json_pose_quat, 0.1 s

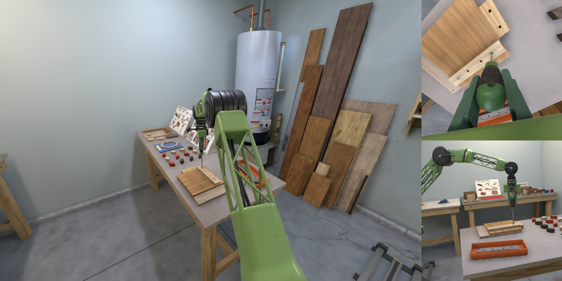R 1023 51 203, 0 0 -100, 100 0 0, 33. Base. Camera 31 178 670, 91 -17 -38, -19 -98 0
{"arm": {"position": [1.023, 0.051, 0.203], "rotation": [0.000, -0.707, -0.707, 0.002], "gripper": 0.033}, "base": [0.000, 0.000, 0.000]}

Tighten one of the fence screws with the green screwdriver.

{"arm": {"position": [1.023, 0.051, 0.202], "rotation": [0.000, -0.818, -0.575, 0.002], "gripper": 0.023}}
